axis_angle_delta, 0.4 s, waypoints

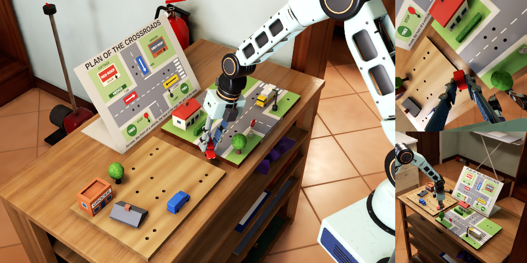R 538 188 84, 11 24 -96, -5 -97 -25, 26. Camera -303 675 985, 66 -35 -66, -48 -88 -2

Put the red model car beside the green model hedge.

position: 2.1 -2.0 0.0; rotation: -0.38 -0.36 0.85 25.1; gripper: 0.2
